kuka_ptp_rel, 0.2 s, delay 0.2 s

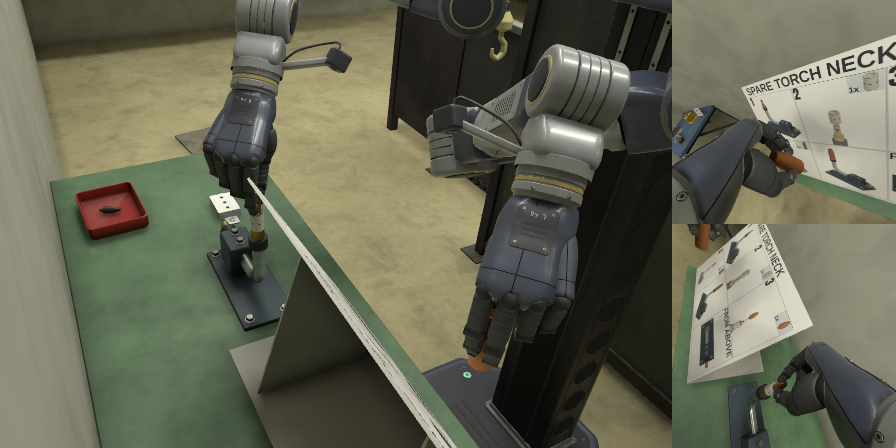R joints 41 101 -95 96 96 -47 7, 510 -68 187, -1 0 -100, 65 76 -1, 0, tips 15 36 124, 17 58 125, 7 44 65, -10 41 57, -21 41 52. L joints -55 65 63 128 -69 -92 -21, 402 268 206, 0 0 -100, -77 -64 0, 17, tips 15 -30 124, 24 -61 126, 6 -61 126, -10 -43 56, -22 -42 51. Torso joints 572. Base. Camera 720 545 607, -39 -72 -58, -89 45 4

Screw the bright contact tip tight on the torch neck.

R: PTP_REL {A1 -4.72, A2 -0.17, A3 0.77, A4 2.05, A5 -10.51, A6 -12.37, A7 25.63}
L: PTP_REL {A1 0.10, A2 0.06, A3 -0.02, A4 0.05, A5 0.02, A6 -0.05, A7 -0.14}
L: GRIP(1.7)
